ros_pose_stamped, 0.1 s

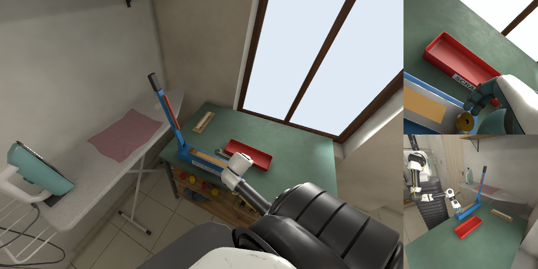R 309 -432 97, 1 1 -100, 40 -92 0, 31, tips 15 24 124, 23 70 125, 7 70 125, -10 40 66, -22 39 59. Base. Head -33 46. Camera 57 -48 792, 58 -37 -72, -54 -84 0
pose: {position: {x: 0.3086, y: -0.4316, z: 0.0971}, orientation: {x: -0.979, y: -0.202, z: -0.005, w: 0.002}}
gripper: {position: 0.0306}
thumb: {thumb_x: 0.0148, thumb_y: 0.0243, thumb_z: 0.1243}
index: {index_x: 0.0232, index_y: 0.0700, index_z: 0.1252}
middle: {middle_x: 0.0065, middle_y: 0.0698, middle_z: 0.1252}
ring: {ring_x: -0.0097, ring_y: 0.0401, ring_z: 0.0658}
little: {little_x: -0.0215, little_y: 0.0393, little_z: 0.0591}
base: {forward: 0.0000, left: 0.0000, turn_left: 0.000}
head: {pan: -0.569, tilt: 0.808}

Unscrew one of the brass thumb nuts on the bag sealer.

pose: {position: {x: 0.3091, y: -0.4307, z: 0.0969}, orientation: {x: -0.999, y: 0.037, z: 0.000, w: 0.001}}
gripper: {position: 0.0304}
thumb: {thumb_x: 0.0151, thumb_y: 0.0247, thumb_z: 0.1243}
middle: {middle_x: 0.0065, middle_y: 0.0699, middle_z: 0.1251}
ring: {ring_x: -0.0097, ring_y: 0.0408, ring_z: 0.0653}
little: {little_x: -0.0215, little_y: 0.0388, little_z: 0.0592}
